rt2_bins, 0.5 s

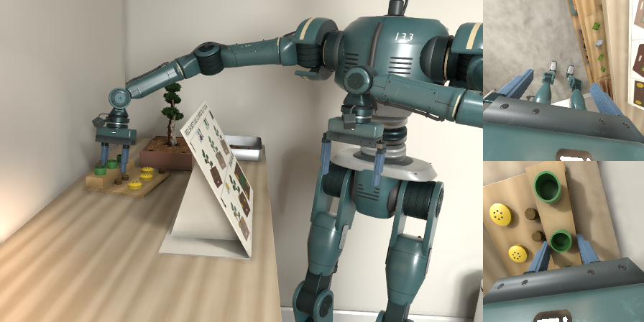R 429 -658 896, 18 7 -98, 41 -91 1, 50. L 361 58 1019, 0 0 -100, 0 -100 0, 110. Base. Camera 1340 447 1317, -79 -55 -26, -58 81 5

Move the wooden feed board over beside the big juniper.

0 128 128 126 128 128 128 103 128 128 128 128 128 128 0 128 128 128
